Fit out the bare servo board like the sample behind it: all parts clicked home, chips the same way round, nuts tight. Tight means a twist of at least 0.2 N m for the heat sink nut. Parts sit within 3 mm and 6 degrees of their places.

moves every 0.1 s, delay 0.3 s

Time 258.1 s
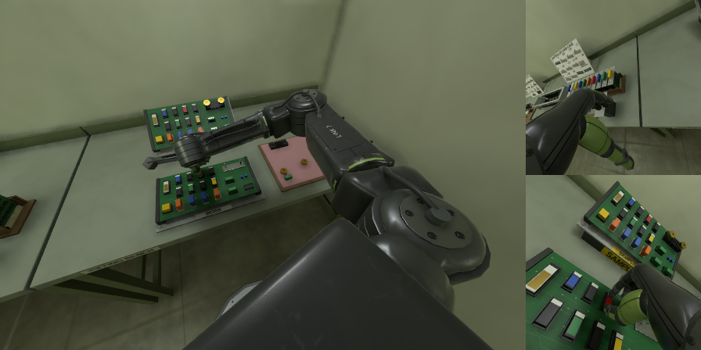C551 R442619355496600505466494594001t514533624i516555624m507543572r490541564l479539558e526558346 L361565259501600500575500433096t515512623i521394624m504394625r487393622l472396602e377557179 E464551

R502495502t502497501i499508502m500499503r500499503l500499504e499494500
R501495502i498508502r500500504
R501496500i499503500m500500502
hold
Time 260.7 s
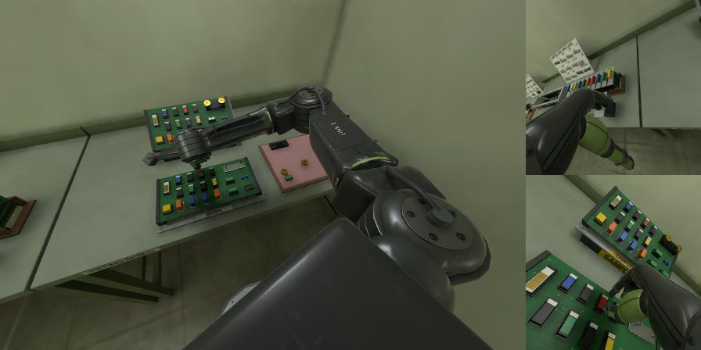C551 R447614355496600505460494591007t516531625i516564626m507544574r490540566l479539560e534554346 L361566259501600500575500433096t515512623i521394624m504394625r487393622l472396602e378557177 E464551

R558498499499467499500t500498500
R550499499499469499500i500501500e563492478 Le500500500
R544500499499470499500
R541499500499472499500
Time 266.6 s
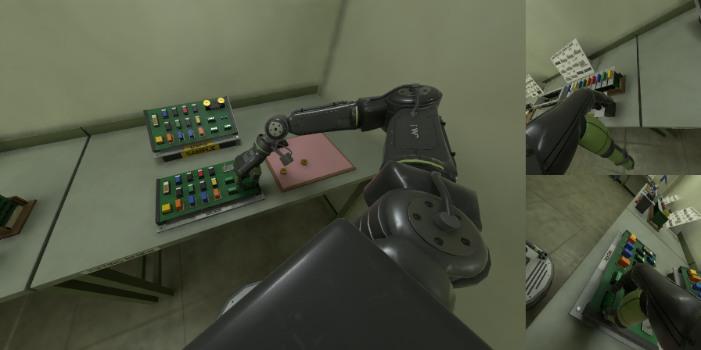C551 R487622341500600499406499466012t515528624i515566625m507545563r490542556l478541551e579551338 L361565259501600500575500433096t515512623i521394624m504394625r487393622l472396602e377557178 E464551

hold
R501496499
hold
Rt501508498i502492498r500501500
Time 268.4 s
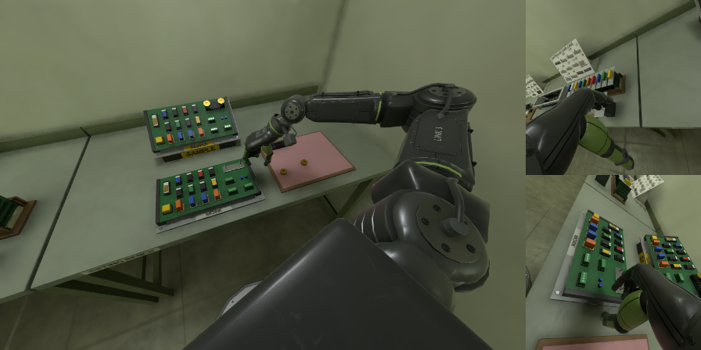C551 R498611361500600498401500516027t515518624i515576625m506543573r490540563l479539558e590549330 L361565259501600500575500433096t515512623i521394624m504394625r487393622l472396602e377557177 E464551

R521500543501536499500
R522502545501536499500
R522506545501533499500e488495508
R520510541501528499500e487497510
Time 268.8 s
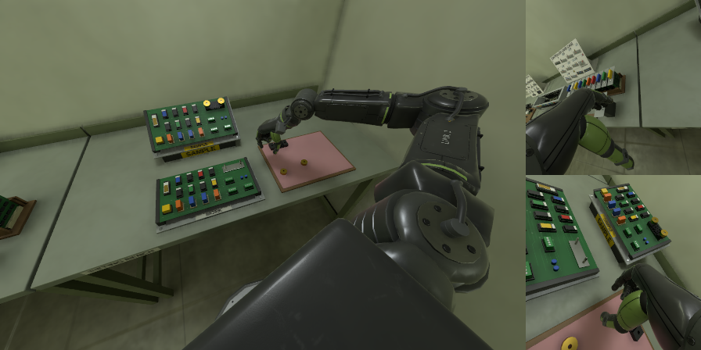C551 R508612383500600499429501570027t515517624i515576625m506543574r490540566l478539559e591549329 L361565259501600500575500433096t515512623i521394624m504394625r487393622l472396602e377557177 E464551

R513515527501518499500e487500509
R506519511500509499500e492503506
R502511503
hold
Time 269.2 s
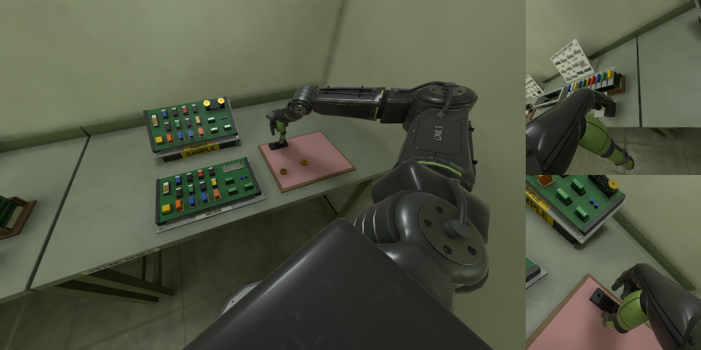C551 R516615399500600499461501592027t515517624i515576625m506543574r490540566l478539559e586549333 L361565259501600500575500433096t515512623i521394624m504394625r487393622l472396602e377557177 E464551

hold
hold
R501507499
R501514500500501500500t500501500
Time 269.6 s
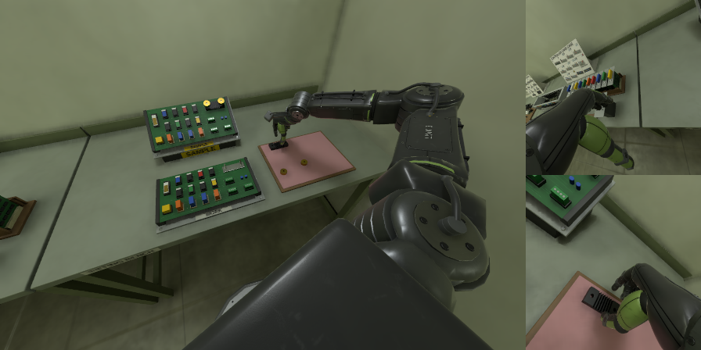C551 R517619400500600499465501594027t515517624i515576625m506543574r490540566l478539559e585549333 L361565259501600500575500433096t515512623i521394624m504394625r487393622l472396602e377557177 E464551

R501516500t501505500i501495500m500500499r500500499
R500513499t500504500i500496500m500501500r500500501
R500508498t500504500i500496500r500500501
R501503499t500503500i500496500m500500501r500500501
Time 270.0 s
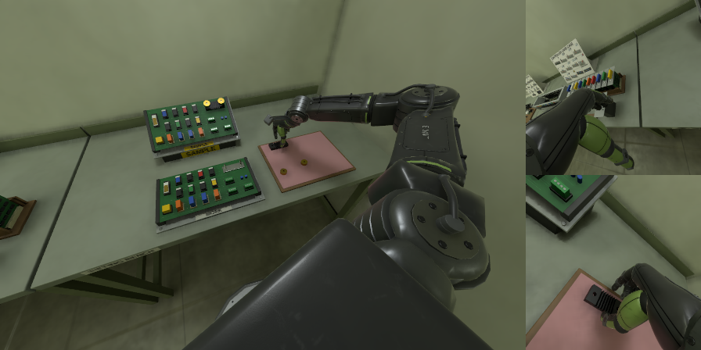C551 R517624401500600499466501594025t515519624i515575625m506543574r490540566l478539559e584551334 L361565259501600500575500433096t515512623i521394624m504394625r487393622l472396602e377557177 E464551

Rt500503500i500496500
Rt500503500i500496500r500500499
R500499499t500504500i500501500
Rt500505499i500495499m500500499
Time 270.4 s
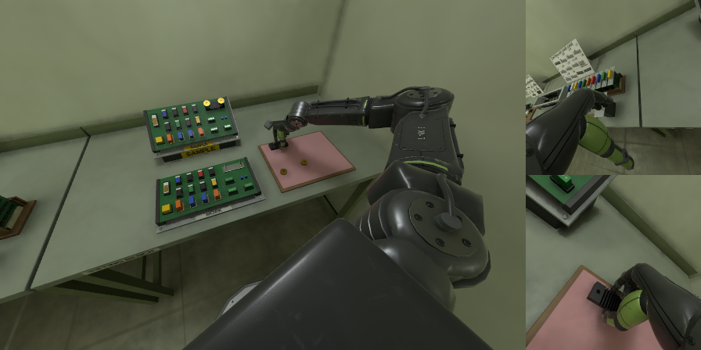C551 R518627400500600499466501594018t515524624i515571625m506543574r490540566l478539559e583551334 L361565259501600500575500433096t515512623i521394624m504394625r487393622l472396602e377557177 E464551

R500497499t500511497i501488497m500500497r500500497l501500498
R500486500t501515496i502482495
R498474498m500500497r500500497l501500497
R486466487t501516496i502483496m500500497r500500497
R472464476i502484496m500500497r500500497l500500498
R458474467m500500497r500500497l500500498e486489508
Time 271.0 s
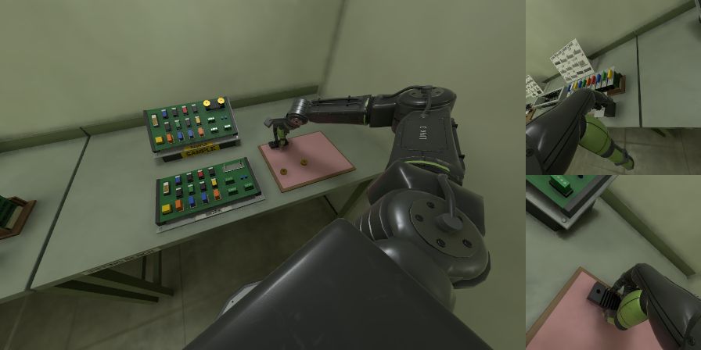C551 R517622400500600499466501594016t515525624i515569625m506543571r490540563l479539557e584550334 L361565259501600500575500433096t515512623i521394624m504394625r487393622l472396602e377557177 E464551

R450487460500500501500e477491513
R447495458t502516496m500500497r500501497l500501498e472494515
R448499458500500501500e466495516
R450501458m500500497r500501498l500501498e461495516
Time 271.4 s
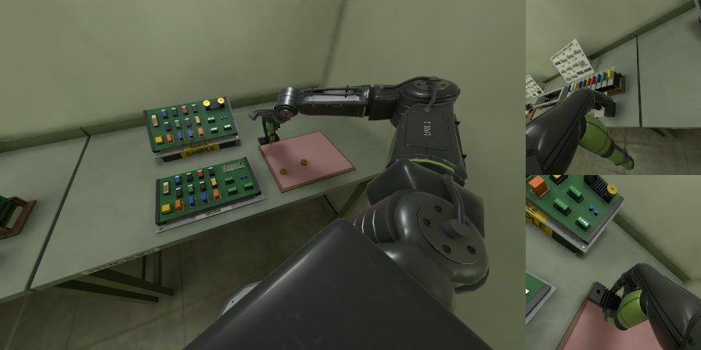C551 R500611387499600499466501594016t515525624i515568625m506543567r490540560l479539554e579546337 L361565259501600500575500433096t515512623i521394624m504394625r487393622l472396602e377557177 E464551

R453501461
R464504470m500501498r500501499l500501498
R478507480499499501500
R490504491
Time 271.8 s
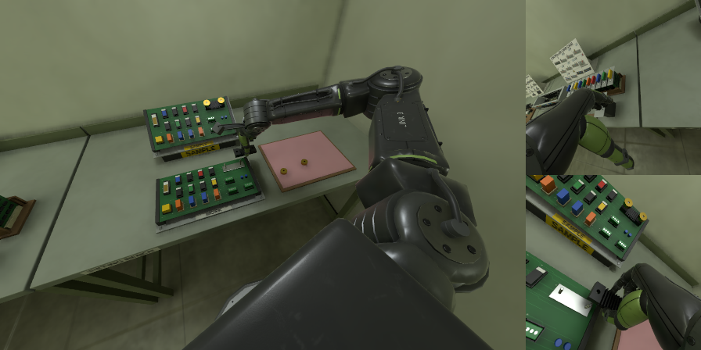C551 R478611370499600500466500594016t515525624i515568625m506543564r490541557l478541552e562545344 L361565259501600500575500433096t515512623i521394624m504394625r487393622l472396602e377557177 E464551

Rt501516496m500501499r499501499
hold
hold
hold
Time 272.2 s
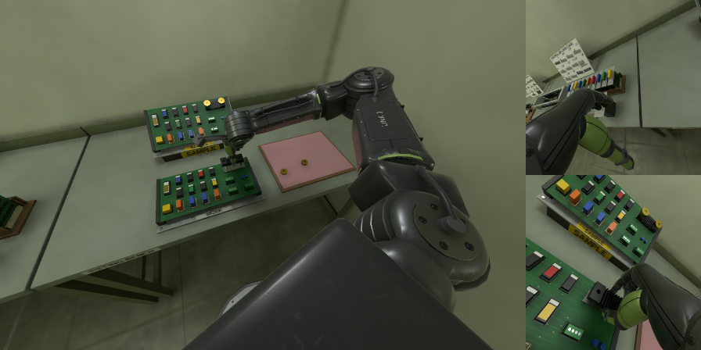C551 R471614364498600499465500594017t515525624i515568625m506545562r490542556l478541551e556546345 L361565259501600500575500433096t515512623i521394624m504394625r487393622l472396602e378557177 E464551

hold
R501499500
R502499500
R502499500
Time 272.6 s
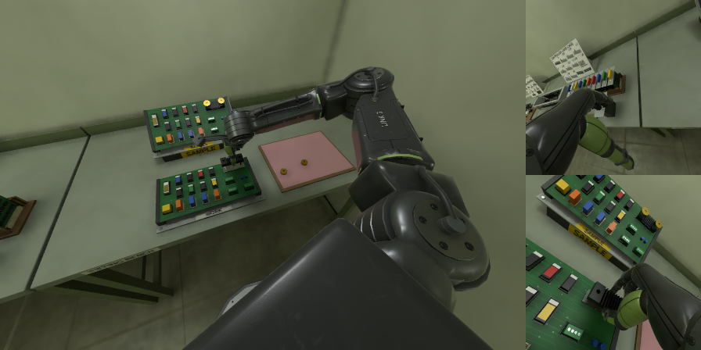C551 R471614364498600499465500594017t515525624i515568625m506545562r490542556l478542551e556546345 L361565259501600500575500433096t515512623i521394624m504394625r487393622l472396602e378557177 E464551

R501499500501500500500
hold
hold
R501500499500500499500
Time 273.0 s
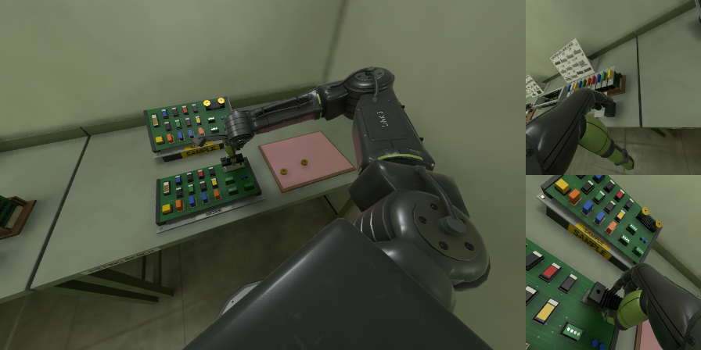C551 R471614365498600499465500594017t515525624i515568625m506545562r490542556l478542551e556546345 L361565259501600500575500433096t515512623i521394624m504394625r487393622l472396602e377557177 E464551

hold
R501501499
R501502499501500500500
R501502500
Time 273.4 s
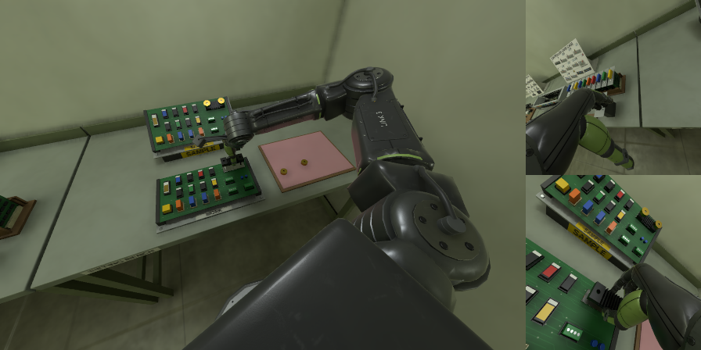C551 R471614365499600499465500594017t515525624i515568625m506545562r490542556l478542551e556546345 L361565259501600500575500433096t515512623i521394624m504394625r487393622l472396602e378557177 E464551

R501501500
R501501500
R501502499
hold
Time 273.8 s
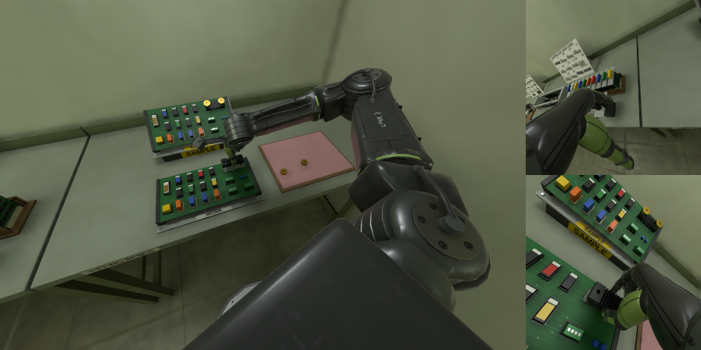C551 R471615365499600500465499594017t515525624i515568625m506545562r490542556l478542551e556547345 L361565259501600500575500433096t515512623i521394624m504394625r487393622l472396602e378557177 E464551

hold
hold
R501501499
R501504499499500499500
R501506499
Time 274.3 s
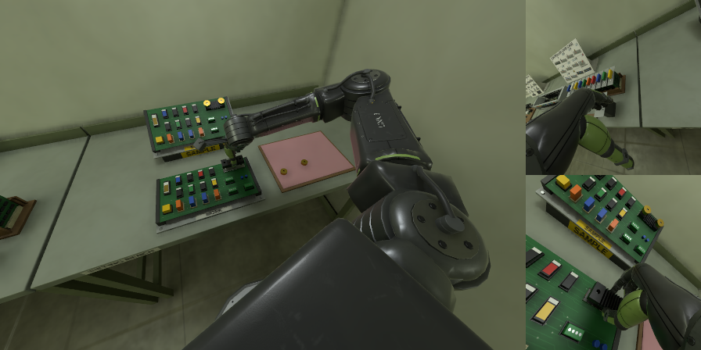C551 R471616365499600500465499594017t515525624i515568625m506545562r490542556l478542551e555547345 L361565259501600500575500433096t515512623i521394624m504394625r487393622l472396602e378557177 E464551

R501507500
R501507500
R501506500
R501504500
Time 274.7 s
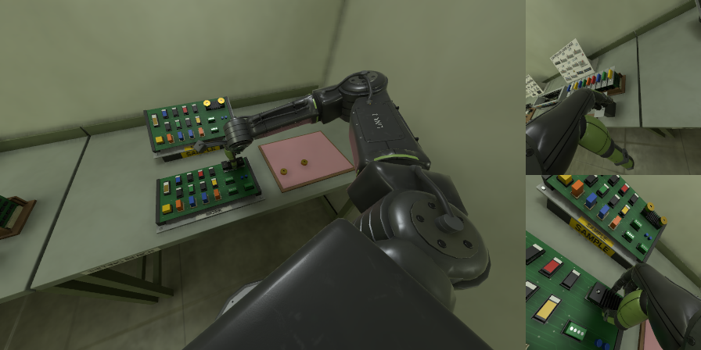C551 R472619364500600499465501594017t515525624i515568625m506545562r490542556l478542551e555549346 L361565259501600500575500433096t515512623i521394624m504394625r487393622l472396602e378557177 E464551

R501503500e496500500
Re498497500
R501500499
hold
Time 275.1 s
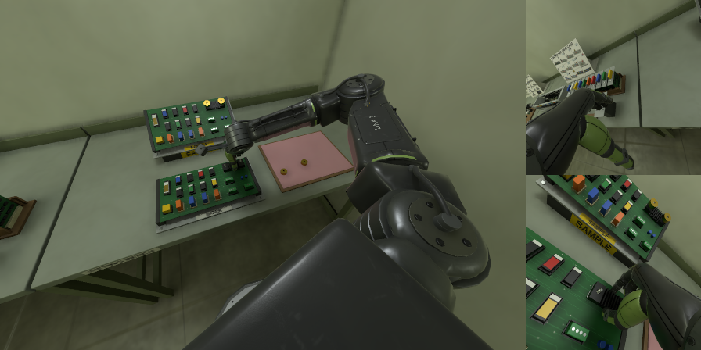C551 R471621365500600500465500594017t515525624i515568625m506545562r490542556l478542551e554549346 L361565259501600500575500433096t515512623i521394624m504394625r487393622l472396602e377557177 E464551

hold
R501499499t500512497i502488497
R501498499t500504499i501496499
R501497500t500499500i500501500
R501495500t500497500i499503500
R502486500t501496500i500504500
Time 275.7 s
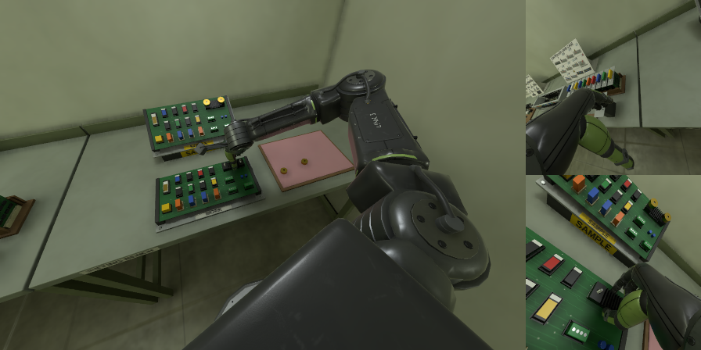C551 R471620364500600499465501594017t515525624i515569625m506545562r490542556l478542551e554548346 L361564259501600500575500433096t515512623i521394624m504394625r487393622l472396602e377557178 E464551

R508477501t500499500i500501500
R528477503500498500500m500499503r500499502l500499501
R548483505500495500500m500499506r501497503l501498505
R560490507500494500500r500499506l500499504
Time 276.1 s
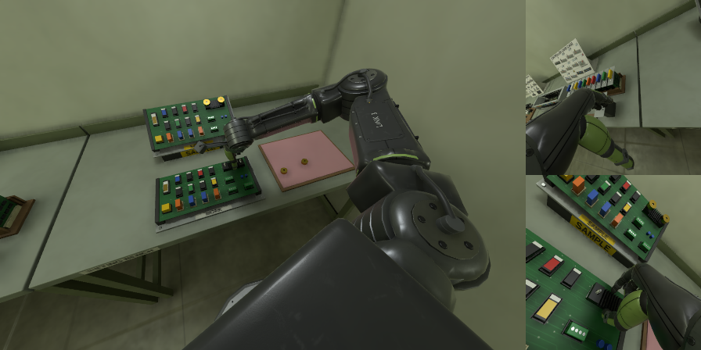C551 R472616364500600499465500594023t515521624i515572625m506545562r490542556l478542551e556546345 L361564259501600500575500433096t515512623i521394624m504394625r487393622l472396602e377557178 E464551

R564496508500493500500i500501500m500500506r500499504l500499503
R564499508499492500500m500500503r500500503l501499504
R564500508499492500500t500499500m500500502r500500502l501499504
R564499508500493500500m500500502r500500502
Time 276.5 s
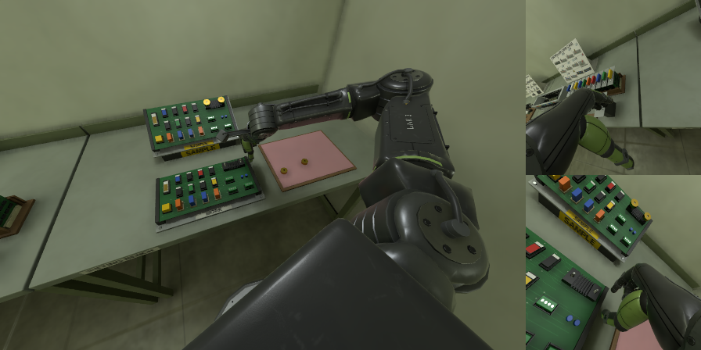C551 R496610368500600500457500590021t515522624i515572625m506544569r490540561l478540555e582547335 L361564259501600500575500433096t515512623i521394624m504394625r487393622l472396602e377557178 E464551

R563500508500493500500r500500502
R561504508500493500500m500500502r500500502l500500501e533514454
R556510506500494499500m500500502r500500502e524515461
R537516504500496499500m500500502
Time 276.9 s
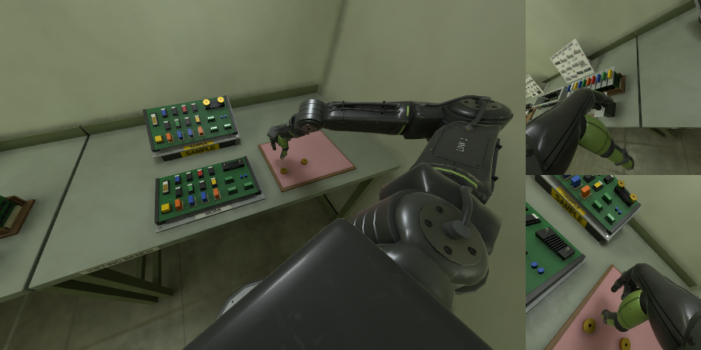C551 R521610371500600499449501586022t515521624i515573625m506544571r490540564l479539559e604553315 L361564259501600500575500433096t515512623i521394624m504394625r487393622l472396602e377557178 E464551

R518519502
R506513501m500500501
hold
hold
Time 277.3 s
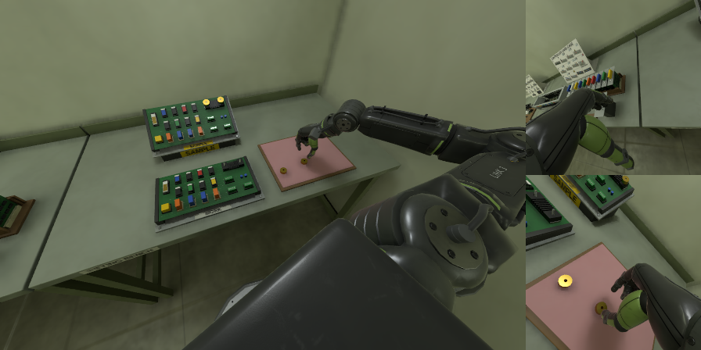C551 R541616373500600499443501582022t515521624i515573625m506544573r490540566l478539560e611557304 L361564259500600500575500433096t515512623i521394624m504394625r487393622l472396602e376557178 E464551

hold
hold
hold
R499499499
hold
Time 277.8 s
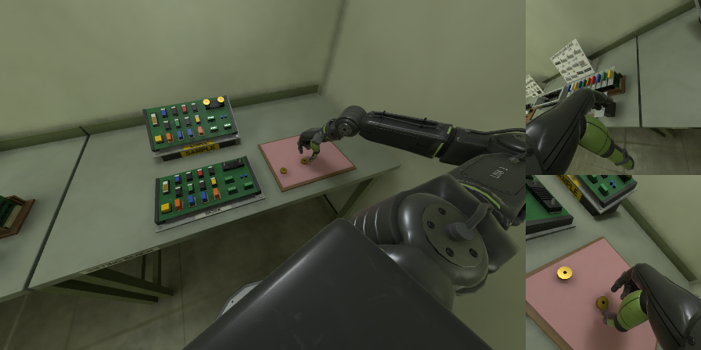C551 R542618373501600499443501582022t515521624i515573625m506543574r490540566l478539560e611557304 L361564259500600500575500433096t515512623i521394624m504394625r487393622l472396602e377557178 E464551

R499499500
hold
hold
R500507499500503500500
R500514499500506500500
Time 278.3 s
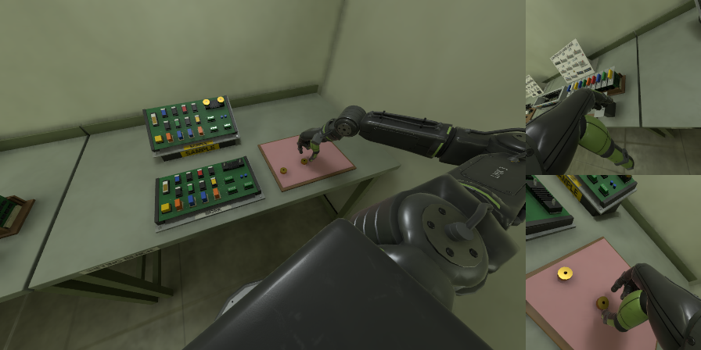C551 R542618373501600499443501582022t515521624i515573625m506543574r490540566l478539560e611556304 L361564259501600500575500433096t515512623i521394624m504394625r487393622l472396602e377557178 E464551

R500516500t501504500i501496500m500500499r500500499
R500514500t500504500i500496500m500500501r500501500
R500509500t500504500i500496500m500500501r500500501
R500504500t500503500i500496500m500500501r500500501
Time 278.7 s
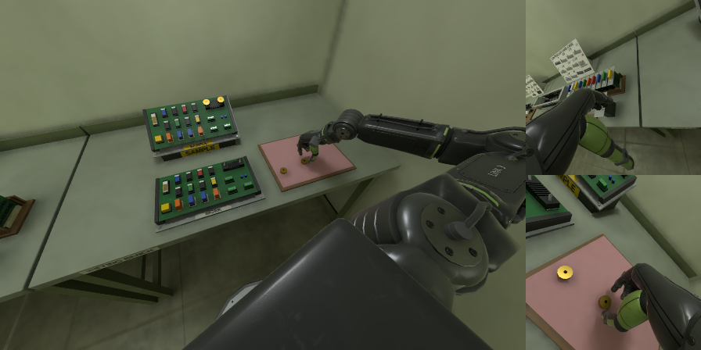C551 R542622373501600499447501585022t515521624i515573625m506543574r490540566l478539560e610556305 L361564259501600500575500433096t515512623i521394624m504394625r487393622l472396602e377557178 E464551

Rt500503500i500496500
Rt500503500i500496500
Rt500503500i500496500
Rt500504500i500495500
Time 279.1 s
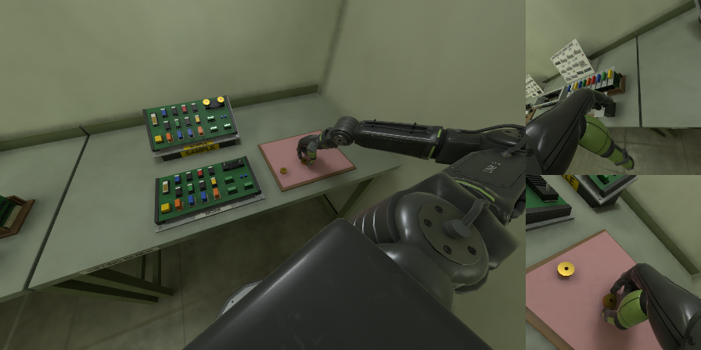C551 R542626373501600499447501585014t515526624i515567625m506543574r490540566l478539560e610556306 L361564259501600500575500433096t515512623i521394624m504394625r487393622l472396602e377557178 E464551

R500498499t500503499i500497499m500500499r500500499
R500489499t500507498i501493498m500500497r500500497l501501498
R498477500t501511497i502489496
R487467499m500500497r500500497l501500497
R473464497t501511497m500500497r500500497l500500498
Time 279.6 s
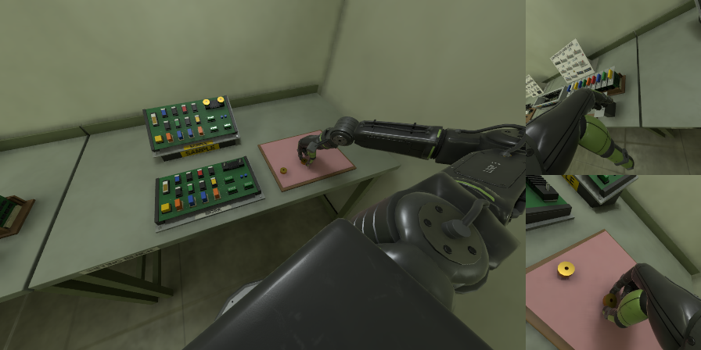C551 R542624373501600499447501585011t515528624i515565625m506543573r490540565l479539559e610556305 L361564259501600500575500433096t515512623i521394624m504394625r487393622l472396602e377557178 E464551

R456473495m500500497r500500497l500500498
R444486494m500500497r500500497l500500498
R439494494m500500497r500500497l501501498
R439498494e459484543
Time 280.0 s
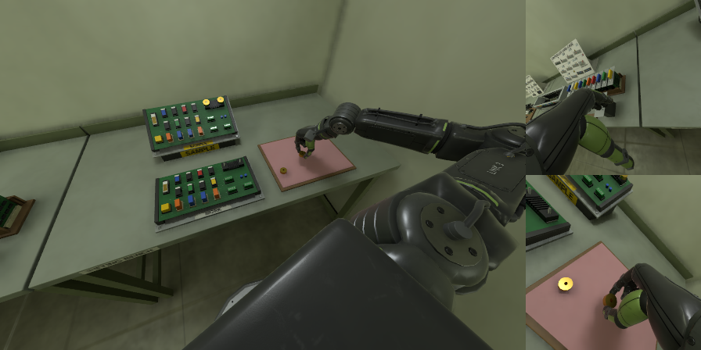C551 R530611372500600499447501585010t515529624i516564625m507543569r490540561l479540556e607554311 L361564259500600500575500433096t515512623i521394624m504394625r487393622l472396602e376557178 E464551

R439499493m500500497r500501497l500501498e452482542
R440499493
R443500493
R447501493m500501498r499501499l500501498
